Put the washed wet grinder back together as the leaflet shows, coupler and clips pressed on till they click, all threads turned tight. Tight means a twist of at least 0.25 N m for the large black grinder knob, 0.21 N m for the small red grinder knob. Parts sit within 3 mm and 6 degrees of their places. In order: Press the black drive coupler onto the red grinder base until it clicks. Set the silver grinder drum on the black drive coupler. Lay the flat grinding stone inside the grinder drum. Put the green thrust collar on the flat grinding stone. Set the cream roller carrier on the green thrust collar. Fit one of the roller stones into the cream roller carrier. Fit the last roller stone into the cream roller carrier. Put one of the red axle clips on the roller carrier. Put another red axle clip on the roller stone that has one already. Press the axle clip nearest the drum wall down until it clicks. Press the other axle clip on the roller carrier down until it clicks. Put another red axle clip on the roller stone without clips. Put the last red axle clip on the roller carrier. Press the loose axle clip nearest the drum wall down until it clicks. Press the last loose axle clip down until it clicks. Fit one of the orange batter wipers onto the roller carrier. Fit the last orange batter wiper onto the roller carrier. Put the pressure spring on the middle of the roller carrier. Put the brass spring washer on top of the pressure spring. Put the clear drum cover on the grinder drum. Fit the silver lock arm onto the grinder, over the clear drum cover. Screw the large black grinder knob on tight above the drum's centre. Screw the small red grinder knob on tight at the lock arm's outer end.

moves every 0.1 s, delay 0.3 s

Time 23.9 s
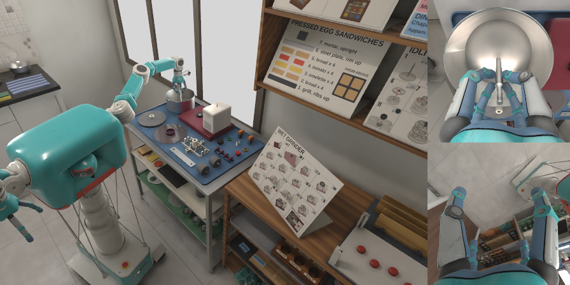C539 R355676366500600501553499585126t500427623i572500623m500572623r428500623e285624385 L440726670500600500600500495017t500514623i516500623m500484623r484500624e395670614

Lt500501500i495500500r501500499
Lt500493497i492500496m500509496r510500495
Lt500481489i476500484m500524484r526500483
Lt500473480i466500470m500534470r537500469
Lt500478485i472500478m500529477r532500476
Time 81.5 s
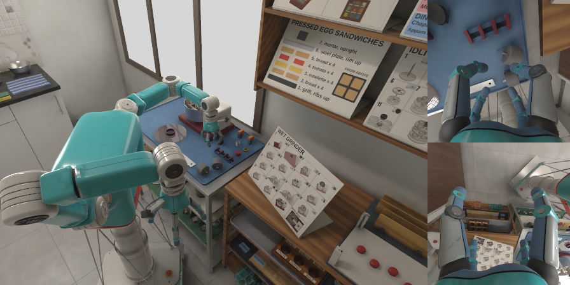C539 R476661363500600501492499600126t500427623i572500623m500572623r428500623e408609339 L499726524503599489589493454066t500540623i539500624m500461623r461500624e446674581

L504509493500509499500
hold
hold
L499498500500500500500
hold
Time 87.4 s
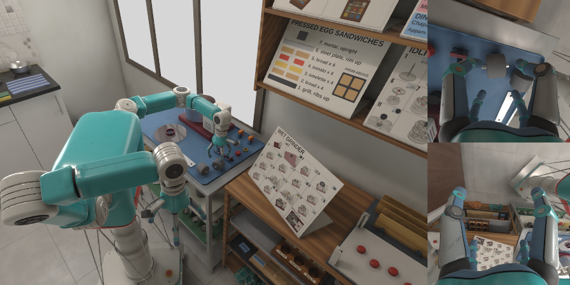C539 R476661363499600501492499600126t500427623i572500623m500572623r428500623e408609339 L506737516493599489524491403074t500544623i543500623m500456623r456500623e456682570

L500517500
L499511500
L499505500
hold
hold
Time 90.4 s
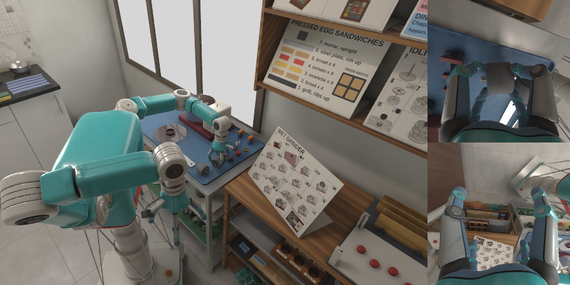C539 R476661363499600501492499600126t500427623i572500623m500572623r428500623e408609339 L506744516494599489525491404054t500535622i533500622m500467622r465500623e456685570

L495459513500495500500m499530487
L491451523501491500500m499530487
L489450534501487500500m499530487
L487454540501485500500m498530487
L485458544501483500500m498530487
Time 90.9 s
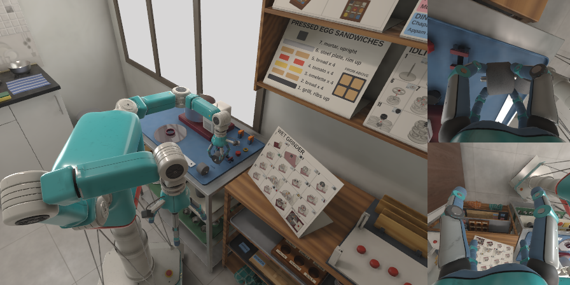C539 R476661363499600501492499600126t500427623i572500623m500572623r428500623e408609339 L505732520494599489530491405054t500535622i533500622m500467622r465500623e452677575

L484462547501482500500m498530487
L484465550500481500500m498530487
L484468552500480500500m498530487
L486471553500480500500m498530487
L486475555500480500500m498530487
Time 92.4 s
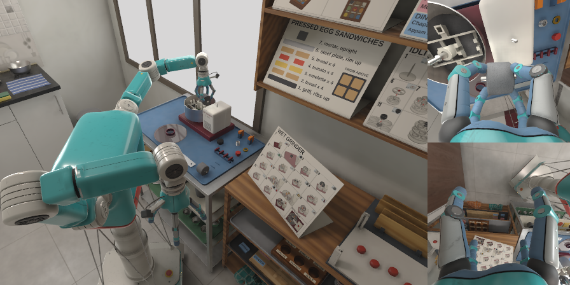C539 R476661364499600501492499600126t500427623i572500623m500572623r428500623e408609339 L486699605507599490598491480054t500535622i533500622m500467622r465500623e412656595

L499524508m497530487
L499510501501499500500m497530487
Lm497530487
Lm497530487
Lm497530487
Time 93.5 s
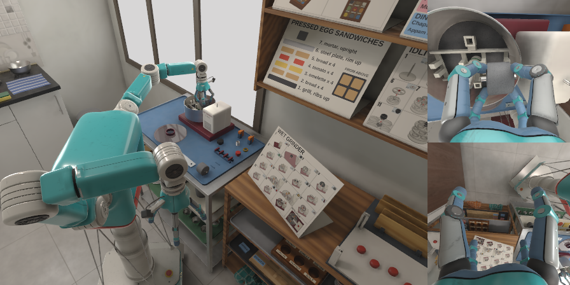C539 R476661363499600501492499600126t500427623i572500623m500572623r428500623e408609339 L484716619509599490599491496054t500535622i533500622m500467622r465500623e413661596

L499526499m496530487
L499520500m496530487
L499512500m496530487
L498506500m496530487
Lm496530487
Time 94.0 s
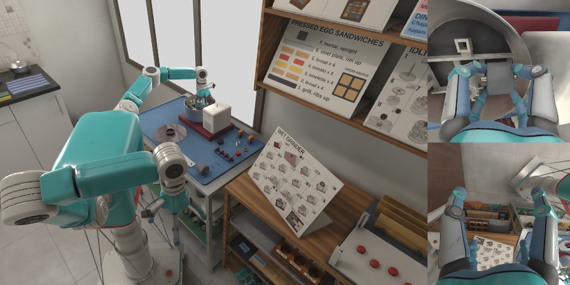C539 R476661364499600501492499600126t500427623i572500623m500572623r428500623e408609339 L485726619509599490599490495054t500535622i533500622m500467622r465500623e413665596

Lm496530487
Lm496530487
L498500500t500489497i484500495m498516495r518500495
Lt500501500i499500500m500501500r501500500
Lt500501500i501500500m500499500r499500500
Lt500501500i501500500m500499500r499500500
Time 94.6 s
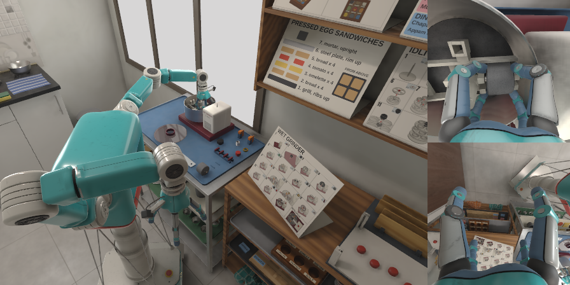C539 R476661363499600501492499600126t500427623i572500623m500572623r428500623e408609339 L485730619509599490599491495055t500535622i533500622m500467622r464500623e414666596

L498500500
hold
L498494500
L498483500
L498470499
L497460495501498499500i501500500m500499500
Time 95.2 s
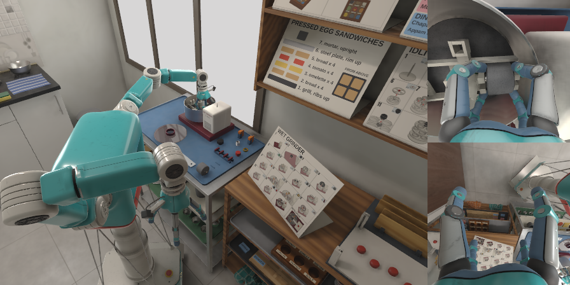C539 R476661363499600501492499600126t500427623i572500623m500572623r428500623e408609339 L485730619508599490599491495059t500537623i535500622m500464622r463500623e414666596

L495457486501494500500i502500500
L493456472500489502500t500501501
L490459458500485503500i502500501m500498501r499500500
L488466448500481504500
L487476443501479504500
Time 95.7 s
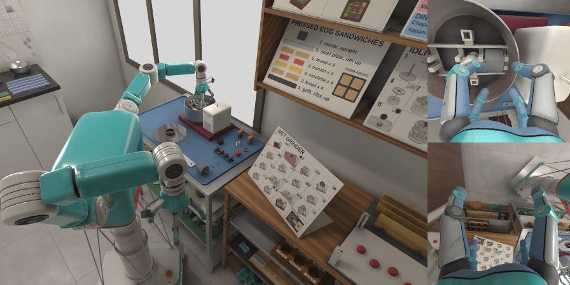C539 R476661364499600501492499600126t500427623i572500623m500572623r428500623e408609339 L483713615509599491600491501059t500537623i536500622m500464622r463500623e411660596

L487483441501478504500
L489491439501477504500
L493497438501475504500
L496505439501475504500
L500511439502475504500e531508497
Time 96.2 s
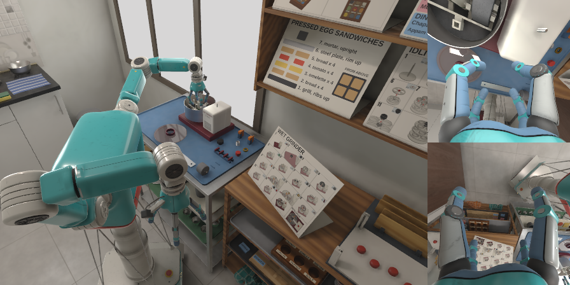C539 R476661363499600501492499600126t500427623i572500623m500572623r428500623e408609339 L477699586505600496593497537062t500538623i538500623m500462623r462500623e403651595

L502518440502475504500
L505522442502476503500
L507527445502477502500
L509530447503477502500
L510531447503477502500
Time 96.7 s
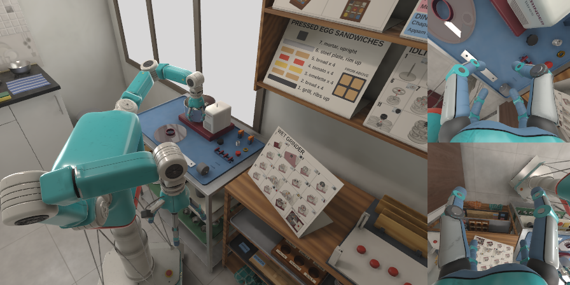C539 R476661363500600501492499600126t500427623i572500623m500572623r428500623e408609339 L477706550499600502564499576062t500538623i537500623m500462623r462500623e421657593

L510531448503477501500
L510532449504477501500
L509533449504478501500
L508530454503481500500
L506525464503485500500
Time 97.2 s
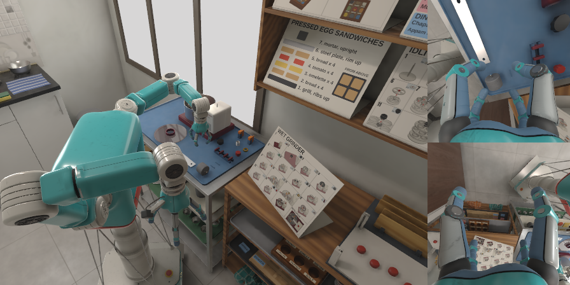C539 R476661363500600501492499600126t500427623i572500623m500572623r428500623e407609339 L483724522494600507528495596062t500538624i537500623m500462623r462500623e448670579

L503516478502490500500
L501507491
hold
hold
hold
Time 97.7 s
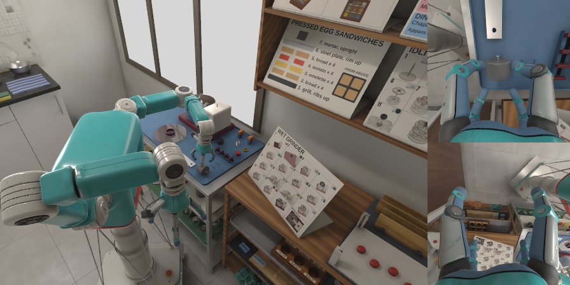C539 R476661363500600501492499600126t500427623i572500623m500572623r428500623e408609339 L486735506491599510505490599062t500538624i537500623m500462623r462500623e460678566

L499508500500501500500t500506500i506500500m500494500r494500500
L498519501500502500500
L498524501
L499523500499501499500
L500517499
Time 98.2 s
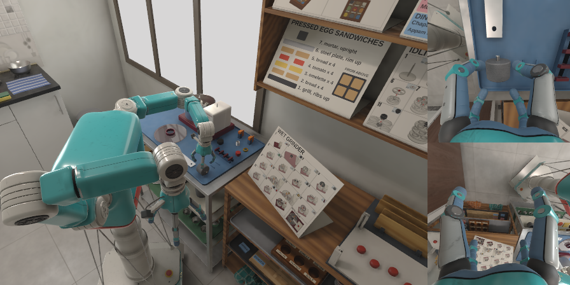C539 R476661363499600501492499600126t500427623i572500623m500572623r428500623e408609339 L486738506491599510506491599068t500541624i540500623m500460623r460500623e460679566

L499511500500500500500
hold
L499501500
L500499500
hold
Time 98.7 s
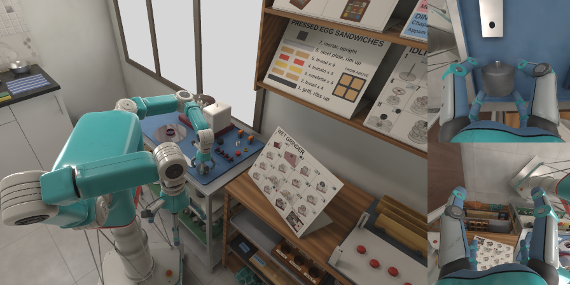C539 R476661363499600501492499600126t500427623i572500623m500572623r428500623e408609339 L486748506492599509507491599074t500543623i543500623m500456623r457500623e459686566

Lt500496500i496500500m500504500r504500500
Lt500492500i493500500m500508500r508500500
Lt500493499i490500499m500510499r510500499
Lt500497500i497500500m500503500r502500500
Lt500496500i495500500r504500500
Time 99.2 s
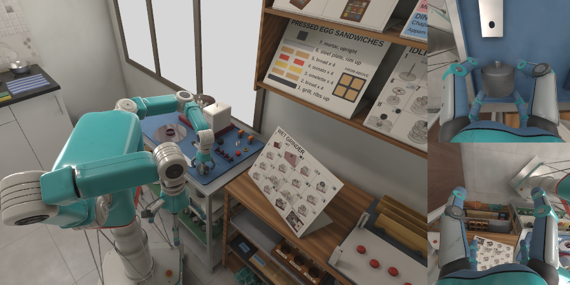C539 R476661363499600501492499600126t500427623i572500623m500572623r428500623e408609339 L486748506492599509507491599067t500540624i540500623m500459623r460500623e459686566

Lt500490498i487500497m500513497r512500498
Lt500482494i475500491m500527491r525500492
Lt500477491i467500486m500535485r532500486
L499497500
L499487500i469500487m500533486
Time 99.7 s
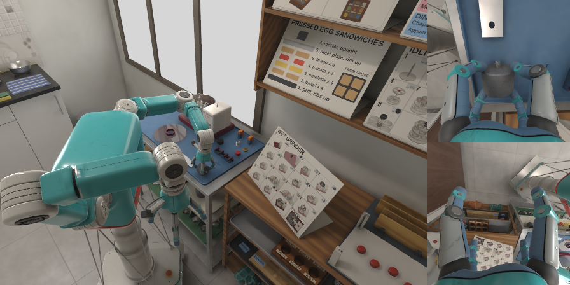C539 R476661363499600501492499600126t500427623i572500623m500572623r428500623e408609339 L486748506492599509507491599057t500534623i535500623m500464623r466500623e459686566

L499473500m500532486r530500487
L499456501t500479492m500532487
L499443502
L499436504i471500488m500531487r529500488e500463503
L498435506e497455505
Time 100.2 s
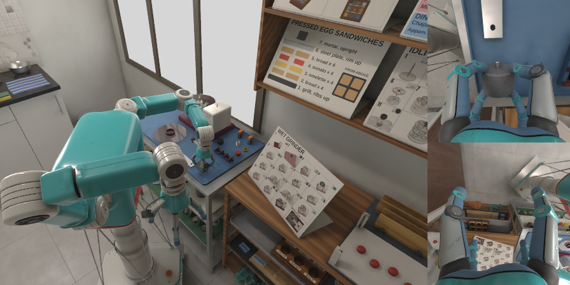C539 R476661363499600501492499600126t500427623i572500623m500572623r428500623e408609339 L486738507492599509507491599056t500534623i534500623m500465623r466500622e459680567

L497435510e491450507
L497437515e486447506
L496439521e478448510
L495442527e472453512
L494448536e468466516
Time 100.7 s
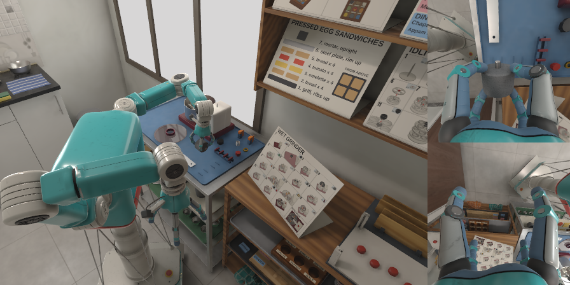C539 R476661363499600501492499600126t500427623i572500623m500572623r428500623e408608339 L485705511492599509507491599056t500534623i534500623m500465623r466500622e455656570

L493457545e464477520
L493472554e461487523
L492485559e460497525
L491494562
L491498562501499500500
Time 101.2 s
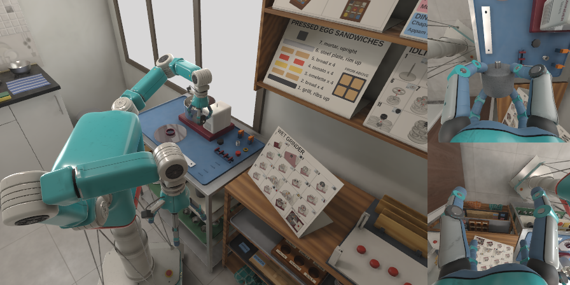C539 R476661363499600501492499600126t500427623i572500623m500572623r428500623e408609339 L482681533492599509507491599056t500534623i534500623m500465623r466500622e437639579

L492499562
L492499562
L491499562
L491499562
L492499562
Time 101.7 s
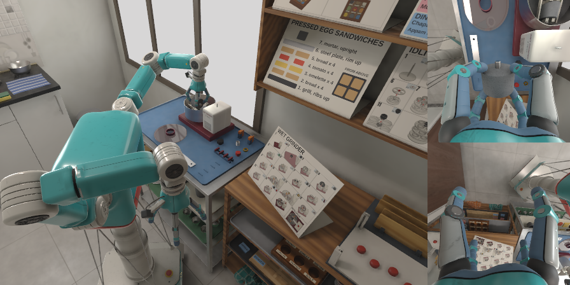C539 R476661363499600501492499600126t500427623i572500623m500572623r428500623e408609339 L477680566491599509506491599056t500534623i534500623m500465623r466500622e417643590

L492500562
L491500563t500480492i471499488r529499488
L491501563500500499500i471499488r529499488
L492505561i471499488r529499488
L493512559i470499488m500532487r530499488
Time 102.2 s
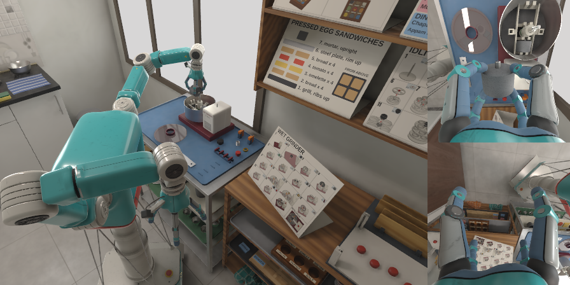C539 R476661363499600501492499600126t500427623i572500623m500572623r428500623e408609339 L473681597491599509506491599056t500534623i534500623m500465623r466500622e408645593

L494524554t500479492i469498487m500532486r530499487
L495535547i469498487m500533486r531498487e507506501
L496546536i469498487r531498487e507509502
L498552524i469498487r531498487
L499549512501499500500i469498487r531498487
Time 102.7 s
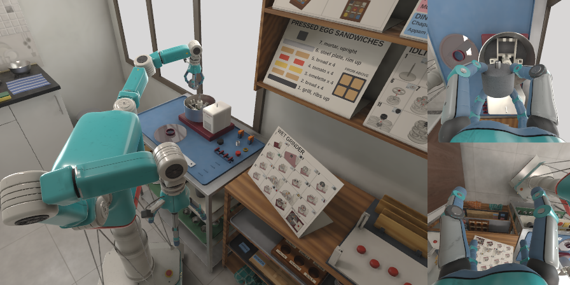C539 R476661364500600501492499600126t500427623i572500623m500572623r428500623e408609339 L468690629491599509506492600056t500534622i534500623m500465623r466500622e408648594

L501537504i469498487r530498487
L501519500i469498487r530498487
L500505499i469498487r530498487
Li470498487r530498487
Li470498487m500532486r530498487
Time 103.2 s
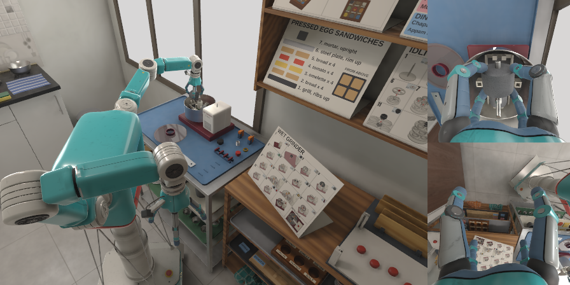C539 R476661364499600501492499600126t500427623i572500623m500572623r428500623e408608339 L467714638491599510505491599056t500534622i534500623m500465623r466500622e411654595

L499498500i470498487r530498487
L500500500i469498487r530498487
L500504500i469498487r531498487
L500508500i469498487r531498487
L500512500i469498487r531498487
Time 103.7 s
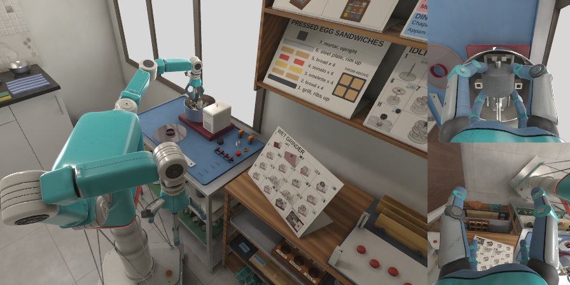C539 R476661364499600501492499600126t500427623i572500623m500572623r428500623e408608339 L467715638491599510505491599056t500534622i534500623m500465623r466500622e411654595

L500519499i469498487r531498487
L500526499i469498487r531498487
L500524500i469498487r531498487
L499517500i469498487r531498487
L499507499i469498487r530498487
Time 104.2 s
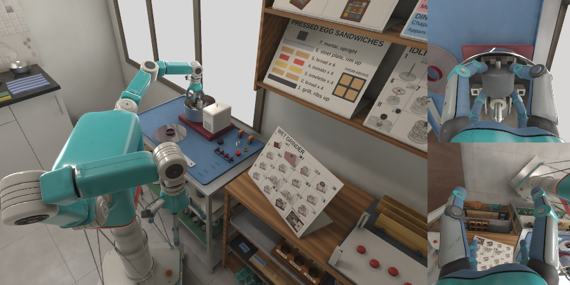C539 R476661363499600501492499600126t500427623i572500623m500572623r428500623e408608339 L468725638491599510505491599056t500534622i534500623m500465623r466500622e412657595

L499501500i470497487r530497487
L499499500i470497487r530497487
Li470497487r530497487
L499499500t500484495i476498491m500525491r524498491
L499499500t500494499i492499498m500509498r509499498
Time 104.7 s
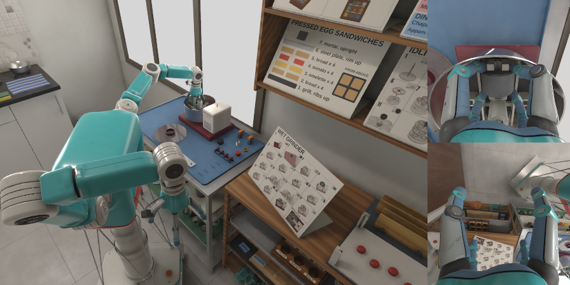C539 R476661363499600501492499600126t500427623i572500623m500572623r428500623e408608339 L468730638491599510505491599056t500534622i534500623m500465623r466500622e413659596

Lt500501500i501500500m500499500r499500500
Lt500502500i502500500m500498500r498500500
hold
hold
hold
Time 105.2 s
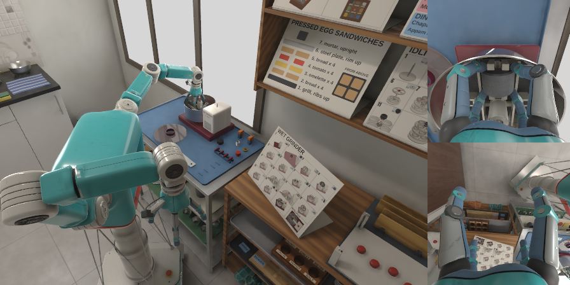C539 R476661363499600501492499600126t500427623i572500623m500572623r428500623e408608339 L468730638491599509505491599059t500536623i535500623m500463623r465500622e413659596

Lm500499500r498500500
L499497501r497500500
L499488501t500501499i501500499
L499476501m500498500r497500501
L499463499i502500499m500499500
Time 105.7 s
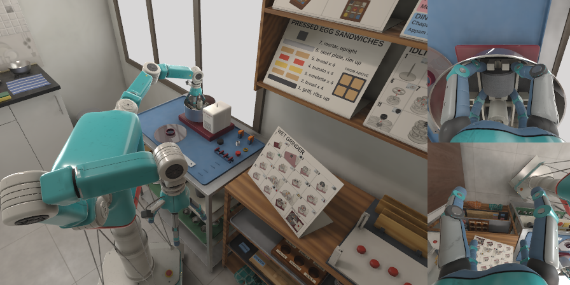C539 R476661363499600501492499600126t500427623i572500623m500572623r428500623e408608339 L468730638491599509505491599060t500536623i536500623m500463623r465500622e413659596

L500458496500501499500i502500500
L502451491t500500501i501500501
L505445483t500501501
L508448470
L511457458
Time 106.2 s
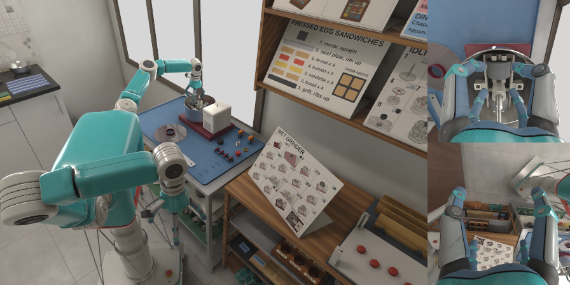C539 R476661364499600501492499600126t500427623i572500623m500572623r428500623e408608339 L468711636492599510506491599062t500537622i538500622m500462623r462500623e410654595

L514471450500500501500
L517483444
L518493441e509495497
L518499440e513495496
L518503440
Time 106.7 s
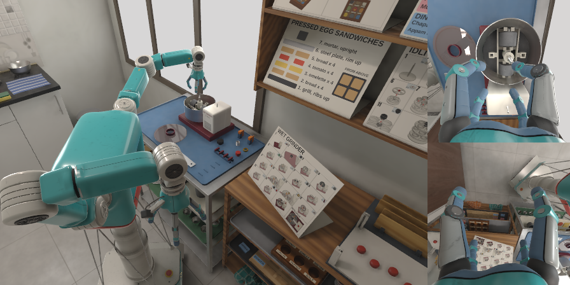C539 R476661363499600501492499600126t500427623i572500623m500572623r428500623e408608339 L474692617492599510506490599062t500538623i538500623m500462623r462500623e409649594

L518505441
L520509442
L521514444
L521521447500499500500
L522527450
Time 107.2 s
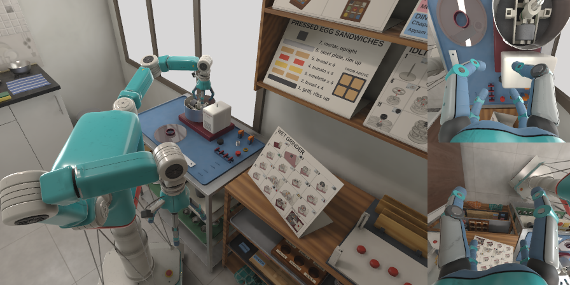C539 R476661363499600501492499600126t500427623i572500623m500572623r428500623e408608339 L485693585492599510506490599062t500538623i538500623m500462623r462500623e417648592

L524534456
L524540462e537514482
L523546467
L521549472500500500500
L517553477
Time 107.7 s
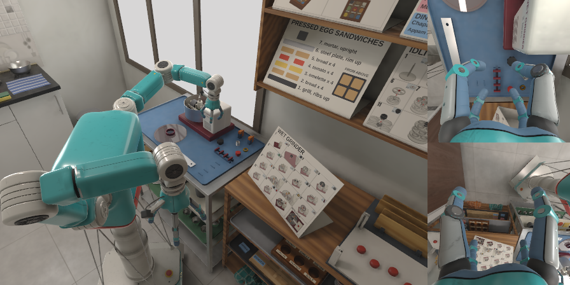C539 R476661363500600501492499600126t500427623i572500623m500572623r428500623e408608339 L497708558491599510505490599062t500538623i537500623m500462623r462500623e435652585

L513554482
L508547489
L504536495
L501519498
hold
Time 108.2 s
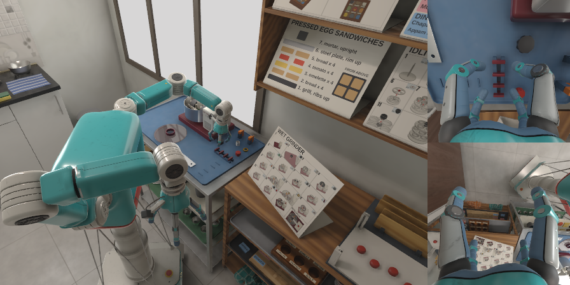C539 R476661363499600501492499600126t500427623i572500623m500572623r428500623e408609339 L507739545490599511505490599062t500538623i537500623m500462623r462500623e452667575

hold
L499498500
L499500500i501500500
L500510500
L500520500
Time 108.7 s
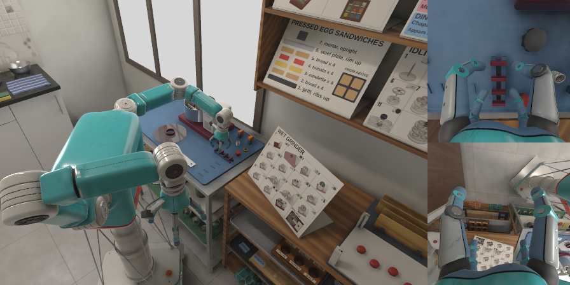C539 R476661363499600501492499600126t500427623i572500623m500572623r428500623e408608339 L508744545491599510505490599062t500538623i537500623m500462623r462500623e453670574

L500521500
L500514500
L499506500
hold
hold
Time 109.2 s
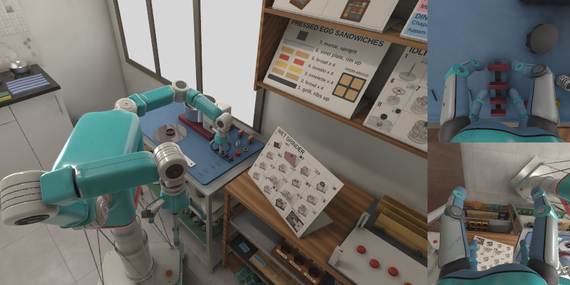C539 R476661363499600501492499600126t500427623i572500623m500572623r428500623e408608339 L508753545491599510505490599062t500538623i538500623m500462623r462500623e454675573

hold
Lt500494500i493500500m500495500r495500500
hold
hold
hold
